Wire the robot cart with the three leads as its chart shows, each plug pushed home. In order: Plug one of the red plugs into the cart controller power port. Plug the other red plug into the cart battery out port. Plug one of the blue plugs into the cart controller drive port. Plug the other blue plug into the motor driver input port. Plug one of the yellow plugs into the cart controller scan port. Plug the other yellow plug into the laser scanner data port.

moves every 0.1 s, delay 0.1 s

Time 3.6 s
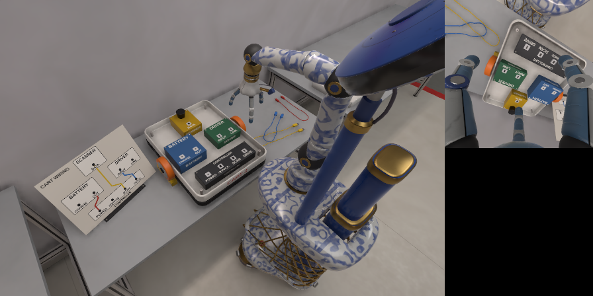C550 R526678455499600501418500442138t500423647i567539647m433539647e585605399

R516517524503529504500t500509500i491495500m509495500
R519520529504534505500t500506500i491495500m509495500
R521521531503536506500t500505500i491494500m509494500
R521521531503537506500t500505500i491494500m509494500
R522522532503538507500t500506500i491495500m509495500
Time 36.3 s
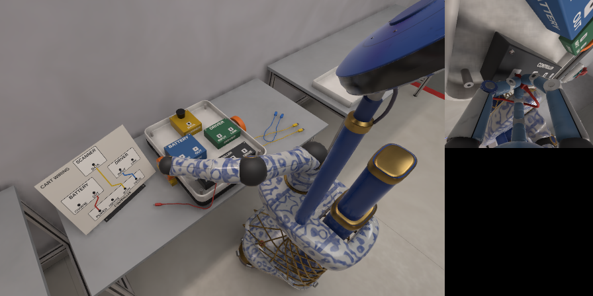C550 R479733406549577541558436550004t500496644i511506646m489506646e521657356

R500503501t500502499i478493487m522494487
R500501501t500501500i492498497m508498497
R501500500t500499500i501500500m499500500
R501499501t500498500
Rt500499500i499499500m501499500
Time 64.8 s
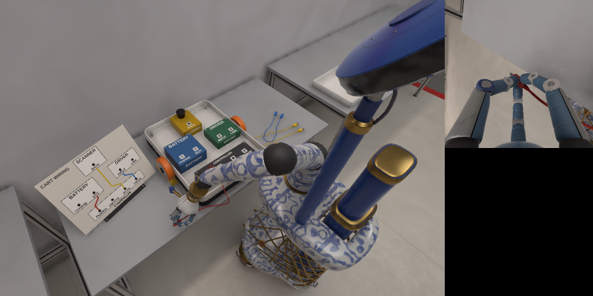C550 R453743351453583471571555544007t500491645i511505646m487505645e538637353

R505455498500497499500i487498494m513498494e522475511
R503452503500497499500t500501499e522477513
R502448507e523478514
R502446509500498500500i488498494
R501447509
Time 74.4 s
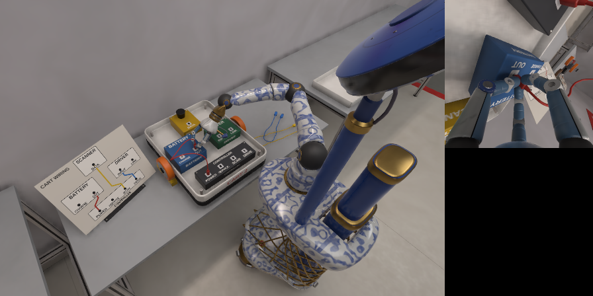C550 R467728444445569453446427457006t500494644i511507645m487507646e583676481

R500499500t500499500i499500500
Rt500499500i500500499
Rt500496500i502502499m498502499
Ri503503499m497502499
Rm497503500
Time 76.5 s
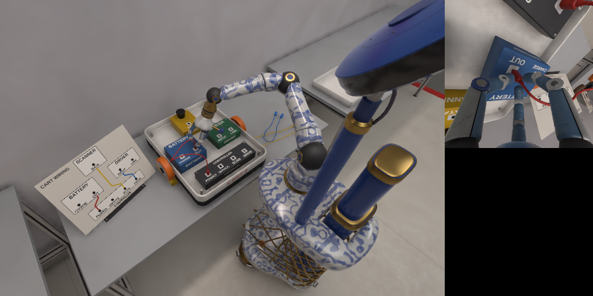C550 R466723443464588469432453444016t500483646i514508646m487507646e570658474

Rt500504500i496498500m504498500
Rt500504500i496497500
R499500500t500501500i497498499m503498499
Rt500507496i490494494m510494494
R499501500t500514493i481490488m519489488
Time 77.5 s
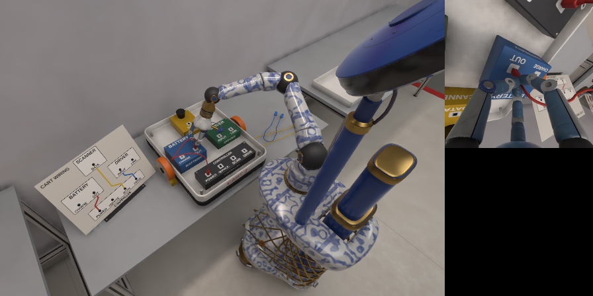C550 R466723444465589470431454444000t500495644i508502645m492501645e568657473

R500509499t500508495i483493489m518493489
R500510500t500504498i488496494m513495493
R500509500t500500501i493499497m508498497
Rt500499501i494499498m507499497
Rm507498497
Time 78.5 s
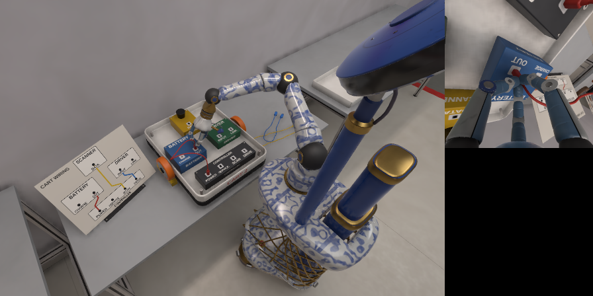C550 R466725444465589470431454444001t500494645i509503645m492503646e568658473

R499496499t500501499
Rt500502499i491498496m509497496
Rt500503499
Rt500499499i495500497m505500497
Rt500492501i503505499m497505499
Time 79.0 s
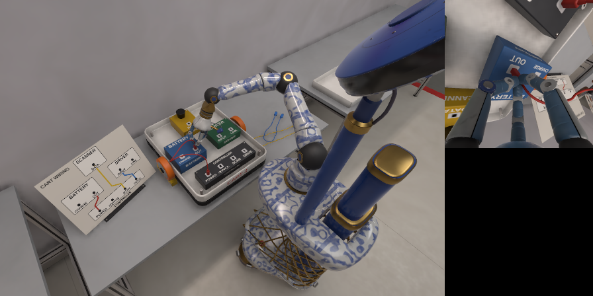C550 R465724444466589470431455444001t500493645i509502646m492502646e568657473

Rt500487502i509508501m491508501
Rt500488502i510509501m490508501
Ri508506502
R500499500
Ri501501500m499501500
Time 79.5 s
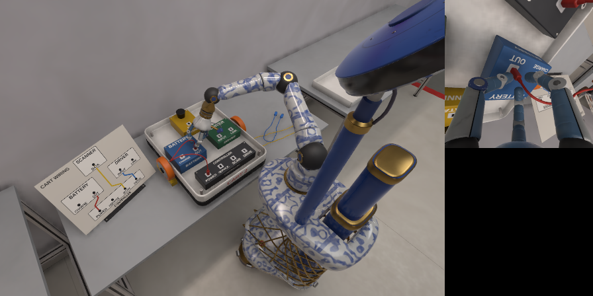C550 R465724444466589470431454444025t500480646i518510646m482510646e567657473

hold
hold
R501498501t500494500i505503500m495503500
R501495501
R502489501
R502483501
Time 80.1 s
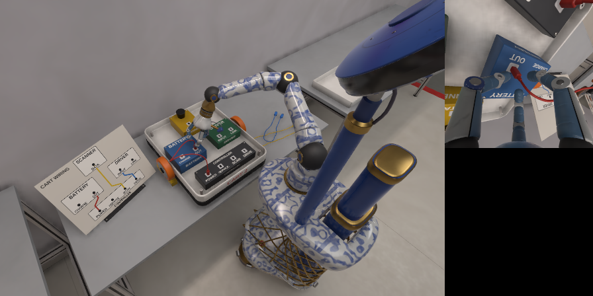C550 R466722444465589470431454444035t500474646i522513646m478513646e568656473

R503474502e504492498
R504467503e506490497
R507465505501500499500e507487495
R510468508503499499500
R517478514505498498500
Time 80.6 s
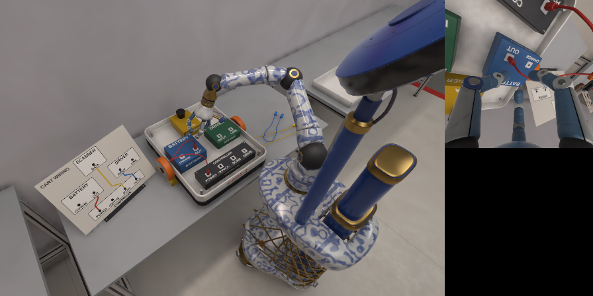C550 R468707446466590472431456443038t500473646i524514646m477513646e571651471

R526490520507497497500
R535504526510496496500
R541514531513495495500e529493499
R545519534514495494500e531494499
R546520535514495493500e531494497
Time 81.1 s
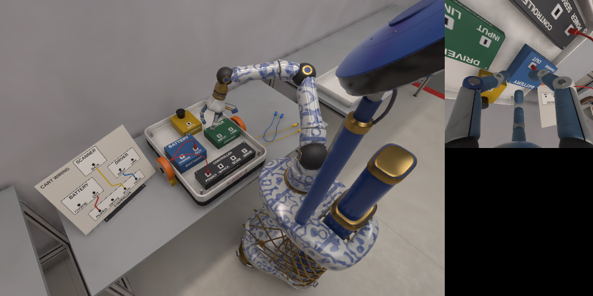C550 R485706459473595486433471432038t500473646i524514646m477513646e582645469

R547521535514495493500e529494495
R547521535515494492500e528494493
R545520534514495492500e525494493
R543519533513495492500e523495493
R544520534513495492500e522495493
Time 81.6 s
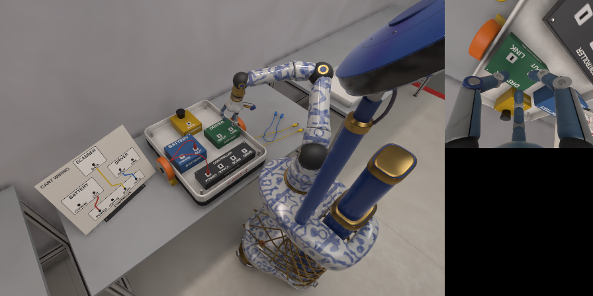C550 R510718479485598509438497422038t500473646i524514646m477513646e599642467

R546521535513495491500e521496492
R547522535514495491500e519497492
R546522535514495490500e517498493
R547523535513495490500e515499495
R546525535513495490500e513501497
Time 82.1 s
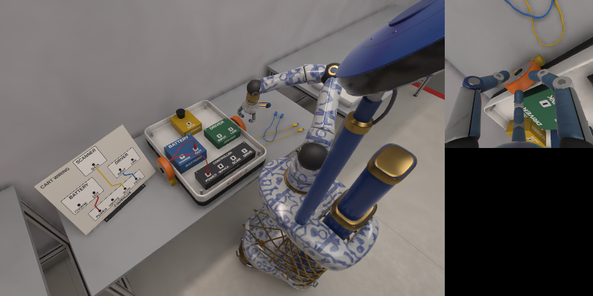C550 R535729498498595531448526419038t500473646i524514646m477513646e610641463

R547527536513495490500e511504499
R546528536513495489500e509508501
R546529535512495489500e509512504
R546529535512496489500e509516507
R545529534512496489500e508520509
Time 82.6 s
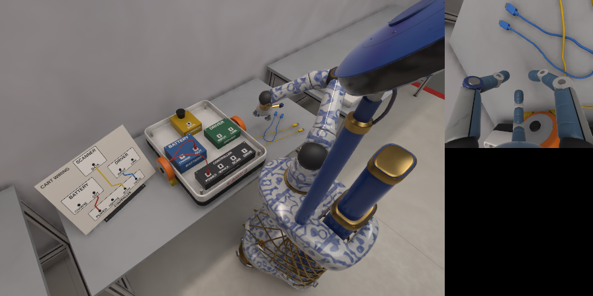C550 R560744518511585551463551423038t500473646i524514646m477513646e617644463

R542528532512496489500e508523509
R535524527510497491500e506522509
R527520521508498493500e505519508
R517514514505499495500e503514506
R509509508503500497500
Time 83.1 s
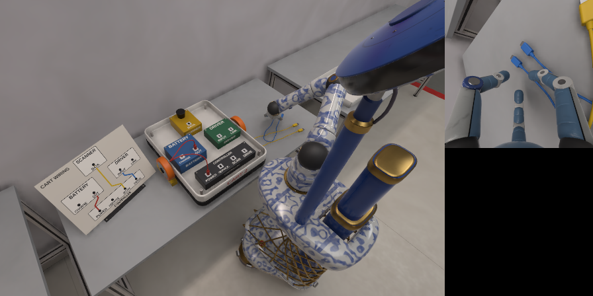C550 R579756533520573565477568431038t500473646i524514646m477513646e621655467

R504504503
hold
hold
R500500500
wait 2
R501502506
R503504512500501500500
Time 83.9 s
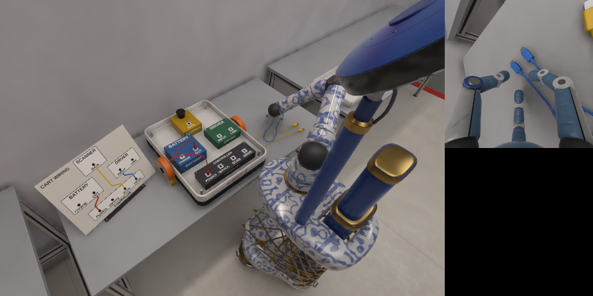C550 R580758534522571567478570432038t500473646i524514646m477513646e621657468

R505506518500502500500
R506506521500502500500
R505508519500502500500
R503509514
R501510507e501513504
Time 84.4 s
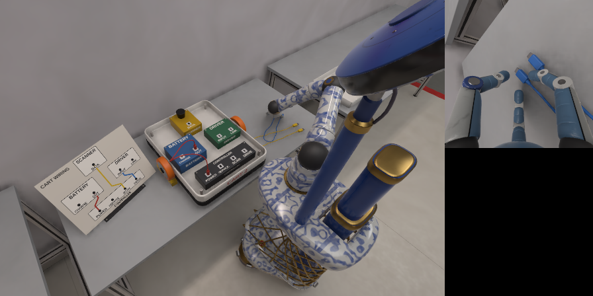C550 R583761543524572566476570433038t500473646i524514646m477513646e619661471

R500511502
R501509500
R502507501
R501503500
Rm499503501
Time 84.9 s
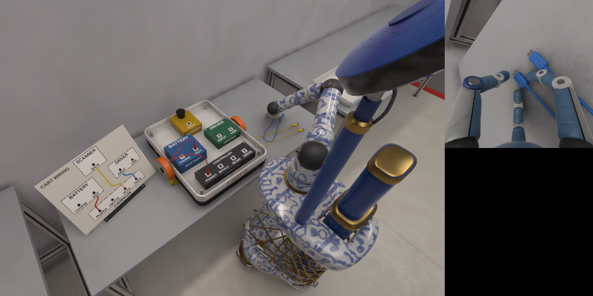C550 R583765545524571566475570433035t500473646i522512646m477511646e619665472

Ri502503501
Ri503504502m499504502
Rm499505502
Ri503505502
hold
Ri504505502m498506501
R500501500i504506503m498506502
R500503499m498507502
R500504499
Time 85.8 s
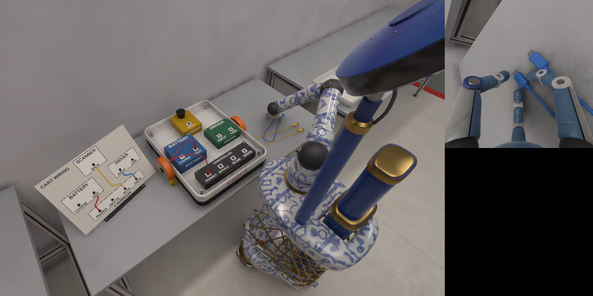C550 R583765545524571566475570433036t500473646i522512646m477512646e620665472

Rt500502500i500502501m501502501
Rt500504500i496499500m504500500
R501504500500500500500t500504500m505499500
Rt500504500i495499500
Rt500504501i496500501m504500501
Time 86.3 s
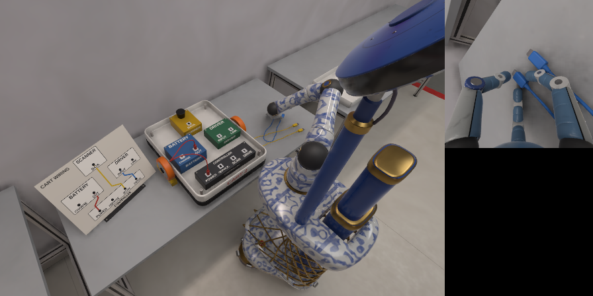C550 R583766545524571566475570433028t500476646i519509646m480509646e619666472

Rt500504500i496500501m504500501
Rt500505500i496500501m504500501
Rt500506499i495499500m505500500
R500501500t500505500i500502500m500502500
Rt500505500
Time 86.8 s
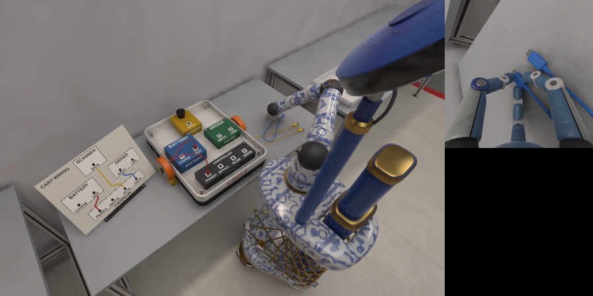C550 R583766545524571566475570433017t500483646i515506647m485506647e620666472

Rt500504500
Rt500505500
Rt500505500
Rt500504500
Rt500501499i498501499m502501499
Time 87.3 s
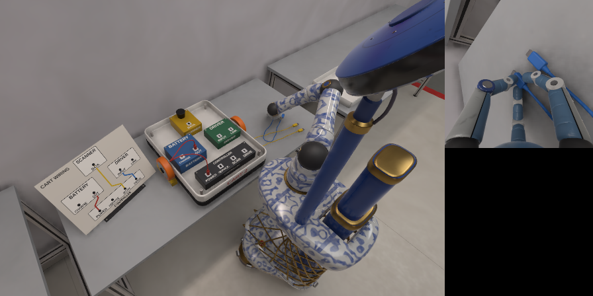C550 R583766545524571566475570433013t500490647i515507646m484507646e619666472

Rt500503497i493498497m507498497
Rt500507496i489496495m511496495
Rt500508496i489496495m511496495
hold
Rt500506497
Rt500505497
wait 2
R500499500
R500497500
R499493499500501501500
R499488497500502502500t500503499i489496495m511496495
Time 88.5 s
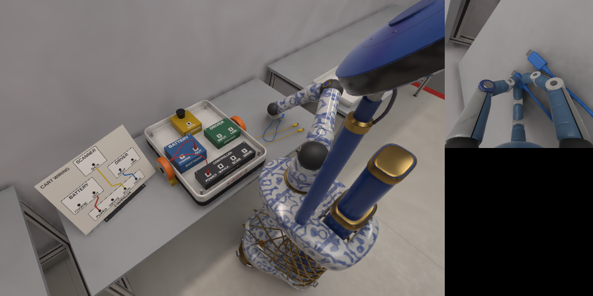C550 R583766545524571566475570433009t500494644i514506645m486506645e619666472

R498482492501506504500
R495477487503511508500e506487493
R492471479504518514500m512497495e509486490
R490465472506524518500e509482488
R487461465507529522500i488497495e508481487
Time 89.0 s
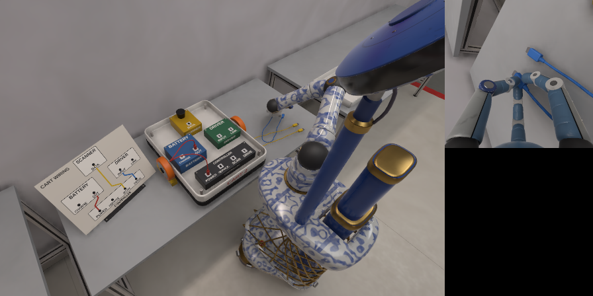C550 R581755539525572565456568441009t500494645i514506645m486506645e622659469

R485460461508532524500e507482487
R485460459509534524500e503483489
R485459459509535524500e502483489
R485459460509536524500i488497494e500483490
R485460459510536523500t500502499e497483491
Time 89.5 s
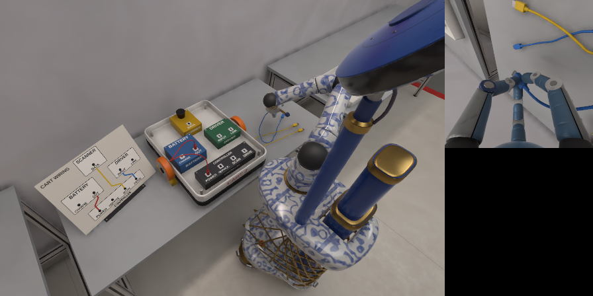C550 R574734518530575560410543491009t500494645i514506646m486506646e625649462

R485460459510536522500e494482491
R485460460510536522500i487497494e492481490
R486460463511535521500m512497494e491480490
R487460467511534519500e490479489
R490457472511535519500e489472480
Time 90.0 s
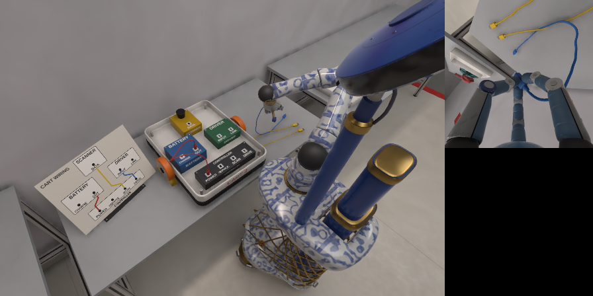C550 R567713497534577553416500554009t500494645i514506646m486506646e623639456

R492453477511536519500i488498494e488464469
R494450484511535519500e490467468
R496449492511534517500i487498494e490470466
R498451498511532515500e488471464
R498454499511529514500
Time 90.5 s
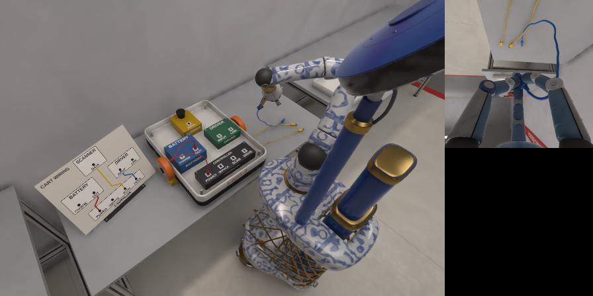C550 R563688486538580546469465588009t500494645i514506646m486507645e618623441

R499457500511527512500t500501499
R500459501510526511500e484481470
R499460500510525511500t500501500e482481470
R499460500510525510500
R500462501509523509500e482489481
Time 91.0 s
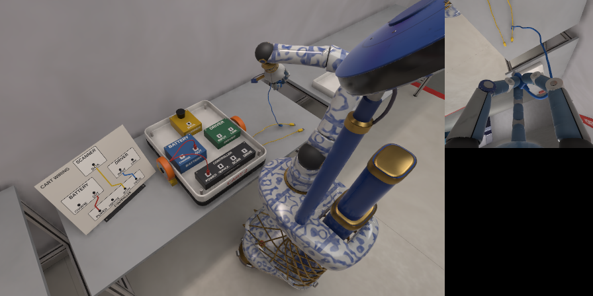C550 R563665486541582540524447582009t500493645i514506646m486507645e610613426

R500465501509521508500e478488476
R500470500508519507500e479490478
R500475500507516506500m513497494
R500483501505511504500i486498494
R500489500503507502500
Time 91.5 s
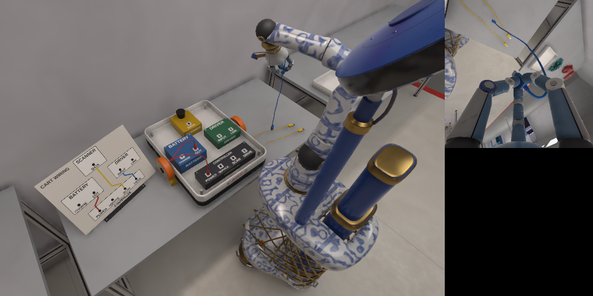C550 R563648486543583536559444558009t500494645i514507646m486507645e601608416

R500494500i487498494m512498494
R500498500501501500500
hold
Ri486498493m513497494
hold
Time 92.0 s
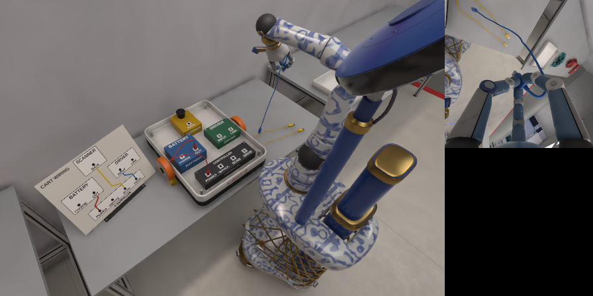C550 R563644486543583536564444552009t500494645i514507646m486507645e599607415

Ri486498494
hold
hold
hold
hold
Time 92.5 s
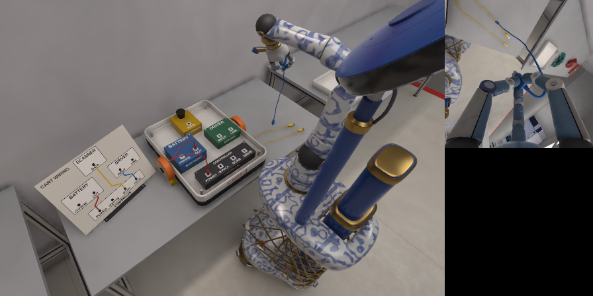C550 R563645486543583536564444552009t500494645i514507646m486507645e599607415

hold
hold
hold
hold
hold
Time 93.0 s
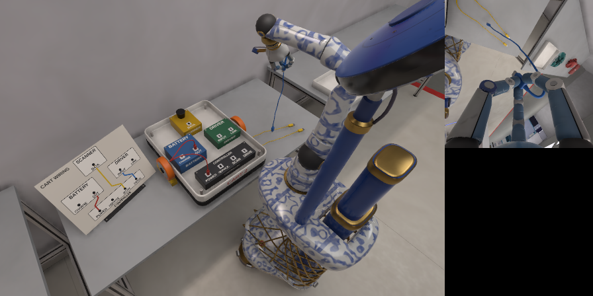C550 R563645486543583536564444552009t500494645i514507646m486507645e599607415

Rm513498494
hold
hold
hold
hold
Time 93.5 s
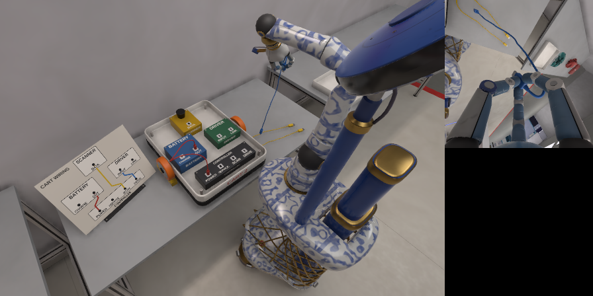C550 R563645486543583536564444552009t500494645i514507646m486507645e599607415

hold
hold
hold
hold
hold
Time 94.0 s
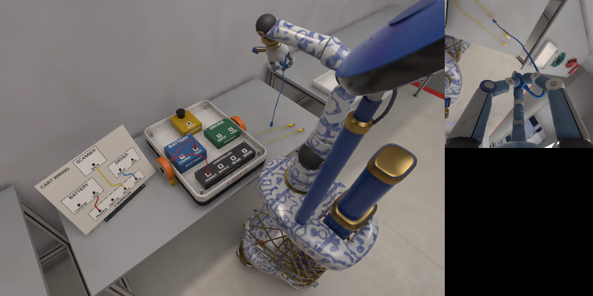C550 R563645486543583536564444552009t500494645i514507646m486507645e599607415

hold
hold
hold
hold
hold
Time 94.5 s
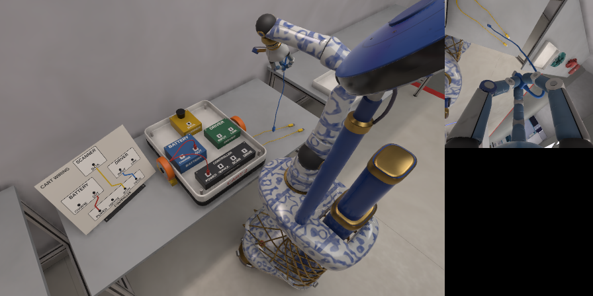C550 R563645486543583536564444552009t500494645i514507646m486507645e599607415

hold
hold
hold
hold
hold
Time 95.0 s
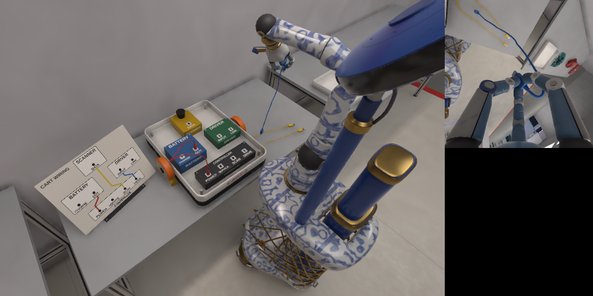C550 R563645486543583536564444552009t500494645i514507646m486507645e599607415

hold
hold
hold
hold
hold
